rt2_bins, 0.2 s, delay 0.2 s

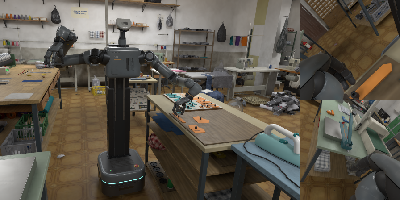R 331 -490 398, 0 0 -100, 82 -57 0, 96, tips 17 -13 122, 29 106 123, 6 107 125, -18 107 121. L 501 329 45, 0 -1 -100, 20 98 -1, 26, tips 17 -25 123, 25 -68 124, 6 -68 124, -13 -40 67. Base. Camera 1869 -411 583, -90 33 -28, 34 94 4

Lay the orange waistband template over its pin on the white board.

0 128 128 128 128 128 128 0 128 128 128 128 128 128 128 128 128 128 128 128 128 128 124 128 128 128 215 128 127 128 128 131 128 128 131 128 128 128 128 128 128 128
